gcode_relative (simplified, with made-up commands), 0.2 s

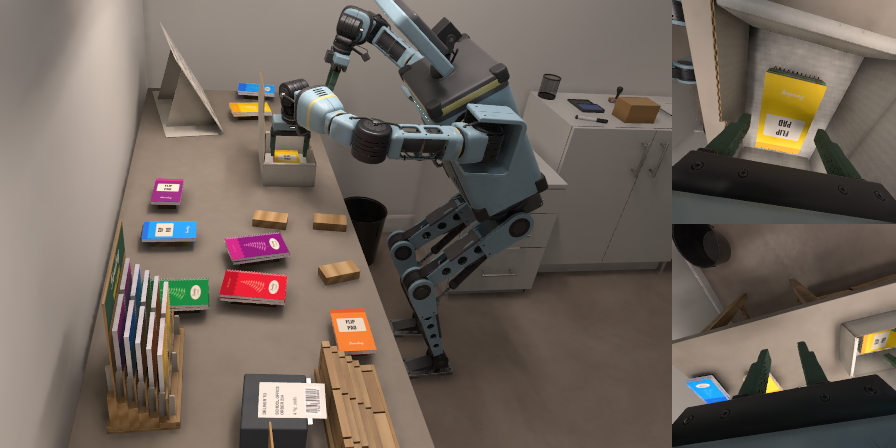R 427 -266 180, 22 0 -98, 2 100 1, 38. L 587 8 61, 0 -16 -99, 100 0 0, 88. Base. Camera 807 1685 882, -19 -82 -53, -98 17 10

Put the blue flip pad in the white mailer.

T2 G91 G1 X-9.8 Y9.1 Z37.1 A-0.2 B0.0 C0.7 S88.2
